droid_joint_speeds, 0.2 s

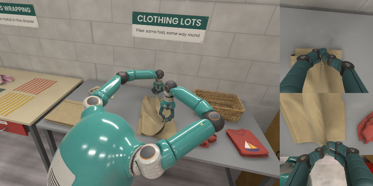R joints 130 49 -74 103 -72 94 -43, 450 -27 150, 0 -1 -100, 60 -80 0, 0, tips 0 -4 145, 12 10 146, -12 9 146. L joints 122 54 -89 56 -96 77 -23, 739 295 84, 31 22 -93, 60 -80 1, 0, tips 0 -1 144, 12 -8 148, -12 -20 145. Torso joints 355. Base. Camera -234 -496 828, 59 62 -52, 74 -67 4

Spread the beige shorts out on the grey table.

[0.28, -0.23, 0.14, -0.13, 0.24, 0.17, 0.23, 1.00, 0.000, 0.000, 0.000, 0.000, 0.000, 0.000, 0.000, 0.000, 0.000, 0.09, 0.24, 0.04, 0.22, 0.06, 0.14, -0.03, 1.00, 0.000, 0.000, 0.000, 0.000, 0.000, 0.000, 0.000, 0.000, 0.000, 0.000, 0.000, 0.000, 0.00]
